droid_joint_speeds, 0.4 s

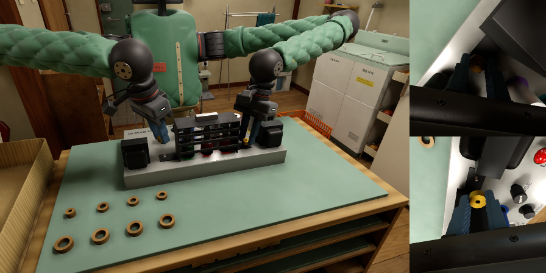R joints 110 41 -102 105 -64 79 -59, 732 -96 134, -12 22 -97, -87 -49 0, 22. L joints 111 48 -107 115 100 -69 3, 726 150 87, 13 -22 -97, -87 -49 -1, 23. Torso joints 488. Base. Camera 1303 -128 470, -83 22 -51, 25 97 0

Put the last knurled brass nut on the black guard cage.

[-0.06, -0.01, -0.04, 0.04, -0.08, -0.08, 0.01, 0.91, 0.00, 0.00, 0.00, 0.00, 0.00, 0.00, 0.00, 0.91, -0.002, 0.000, 0.000, 0.000]
